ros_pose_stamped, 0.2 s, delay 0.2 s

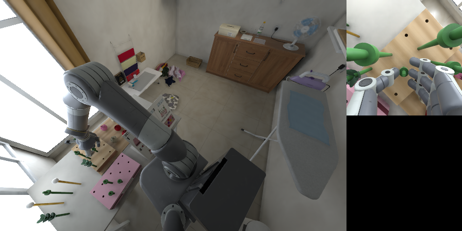R 578 316 901, 14 21 -97, 85 -53 1, 20, tips 0 -23 176, 30 20 178, 0 20 179, -30 20 178. Base. Camera -9 106 1695, 41 -40 -82, -70 -71 0
pose: {position: {x: 0.5782, y: 0.3158, z: 0.9013}, orientation: {x: -0.867, y: -0.481, z: -0.115, w: 0.060}}
gripper: {position: 0.0204}
thumb: {thumb_x: 0.0000, thumb_y: -0.0234, thumb_z: 0.1760}
index: {index_x: 0.0303, index_y: 0.0204, index_z: 0.1783}
middle: {middle_x: 0.0000, middle_y: 0.0203, middle_z: 0.1785}
ring: {ring_x: -0.0303, ring_y: 0.0204, ring_z: 0.1784}
base: {forward: 0.0000, left: 0.0000, turn_left: 0.000}

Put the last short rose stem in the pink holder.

pose: {position: {x: 0.5784, y: 0.3159, z: 0.8926}, orientation: {x: -0.867, y: -0.481, z: -0.116, w: 0.060}}
gripper: {position: 0.0052}
thumb: {thumb_x: 0.0000, thumb_y: -0.0177, thumb_z: 0.1738}
index: {index_x: 0.0303, index_y: 0.0169, index_z: 0.1768}
middle: {middle_x: 0.0000, middle_y: 0.0155, middle_z: 0.1772}
ring: {ring_x: -0.0303, ring_y: 0.0159, ring_z: 0.1769}
